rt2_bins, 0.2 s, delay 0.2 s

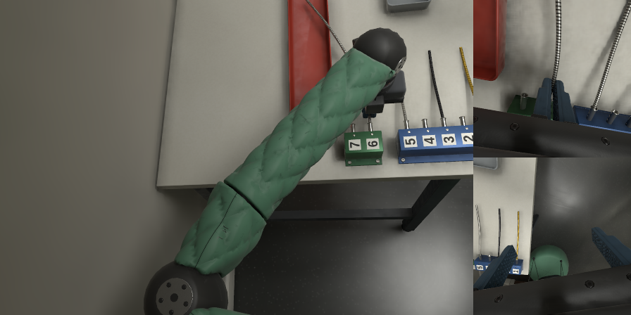R 851 -252 1080, 0 0 -100, 0 -100 0, 110. L 793 125 860, 0 0 -100, -37 -93 0, 5. Camera 443 361 1672, 42 8 -91, -33 -92 -23

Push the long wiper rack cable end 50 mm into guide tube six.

0 128 128 128 128 128 128 0 127 128 128 128 128 128 255
